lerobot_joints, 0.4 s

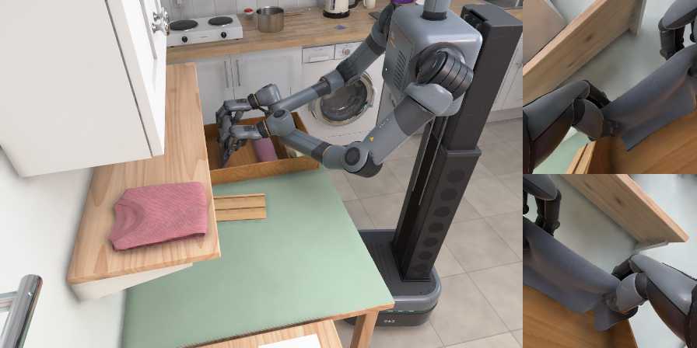R joints 19 31 -34 80 -23 -18 65, 703 -169 922, 56 14 -82, 80 15 57, 5, tips 18 38 122, 25 60 124, 6 58 124, -14 43 57. L joints 34 12 -59 71 -40 -64 96, 669 -8 923, 57 7 -82, -80 -17 -57, 9, tips 16 -36 122, 25 -61 124, 6 -63 124, -14 -43 57. Torso joints 739. Base. Camera 498 1068 1699, 4 -77 -64, -100 -2 -5
{"right_j1.pos": 18.7, "right_j2.pos": 30.5, "right_j3.pos": -34.0, "right_j4.pos": 80.4, "right_j5.pos": -23.1, "right_j6.pos": -18.0, "right_j7.pos": 64.7, "right_grip.pos": 5, "right_thumb_x.pos": 17.8, "right_thumb_y.pos": 37.8, "right_thumb_z.pos": 122.3, "right_index_x.pos": 24.7, "right_index_y.pos": 60.5, "right_index_z.pos": 124.1, "right_middle_x.pos": 5.6, "right_middle_y.pos": 58.3, "right_middle_z.pos": 124.1, "right_ring_x.pos": -13.6, "right_ring_y.pos": 43.1, "right_ring_z.pos": 56.6, "left_j1.pos": 33.8, "left_j2.pos": 12.1, "left_j3.pos": -58.7, "left_j4.pos": 70.7, "left_j5.pos": -39.7, "left_j6.pos": -63.6, "left_j7.pos": 95.8, "left_grip.pos": 10, "left_thumb_x.pos": 15.9, "left_thumb_y.pos": -36.2, "left_thumb_z.pos": 122.3, "left_index_x.pos": 24.8, "left_index_y.pos": -61.4, "left_index_z.pos": 124.3, "left_middle_x.pos": 5.6, "left_middle_y.pos": -62.8, "left_middle_z.pos": 123.9, "left_ring_x.pos": -13.6, "left_ring_y.pos": -42.8, "left_ring_z.pos": 56.6, "t1.pos": 738.9, "forward.pos": 0.0, "left.pos": 0.0, "turn_left.pos": 0.0}

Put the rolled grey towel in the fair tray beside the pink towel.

{"right_j1.pos": 16.7, "right_j2.pos": 29.8, "right_j3.pos": -32.9, "right_j4.pos": 80.9, "right_j5.pos": -24.8, "right_j6.pos": -17.2, "right_j7.pos": 64.5, "right_grip.pos": 0, "right_thumb_x.pos": 17.8, "right_thumb_y.pos": 45.8, "right_thumb_z.pos": 119.4, "right_index_x.pos": 24.7, "right_index_y.pos": 54.7, "right_index_z.pos": 122.3, "right_middle_x.pos": 5.6, "right_middle_y.pos": 53.4, "right_middle_z.pos": 121.9, "right_ring_x.pos": -13.5, "right_ring_y.pos": 43.2, "right_ring_z.pos": 56.6, "left_j1.pos": 32.7, "left_j2.pos": 12.0, "left_j3.pos": -59.3, "left_j4.pos": 71.0, "left_j5.pos": -40.9, "left_j6.pos": -64.0, "left_j7.pos": 96.7, "left_grip.pos": 0, "left_thumb_x.pos": 18.4, "left_thumb_y.pos": -46.2, "left_thumb_z.pos": 119.2, "left_index_x.pos": 24.8, "left_index_y.pos": -55.2, "left_index_z.pos": 122.5, "left_middle_x.pos": 5.6, "left_middle_y.pos": -57.8, "left_middle_z.pos": 121.9, "left_ring_x.pos": -13.3, "left_ring_y.pos": -42.0, "left_ring_z.pos": 57.2, "t1.pos": 738.9, "forward.pos": 0.0, "left.pos": 0.0, "turn_left.pos": 0.0}
